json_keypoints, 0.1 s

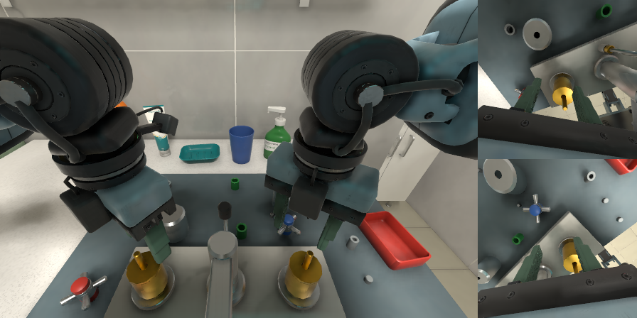R 396 -90 112, 1 1 -100, -54 -84 -1, 54. L 375 125 120, 1 0 -100, -58 -82 0, 54. Base. Camera 220 0 361, 82 0 -58, 0 -100 0
{"right": {"points": [395.5, -90.9, 232.1, 416.5, -58.7, 112.5, 376.5, -121.5, 111.7]}, "left": {"points": [373.7, 125.8, 240.4, 353.4, 95.1, 120.3, 396.0, 155.5, 120.5]}, "base": [0.0, 0.0, 0.000]}

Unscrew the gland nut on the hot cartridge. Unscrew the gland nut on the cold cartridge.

{"right": {"points": [360.6, -87.0, 240.1, 385.0, -58.1, 120.3, 336.1, -114.3, 119.9]}, "left": {"points": [352.7, 124.8, 244.4, 329.1, 96.6, 124.3, 378.3, 151.9, 124.5]}}
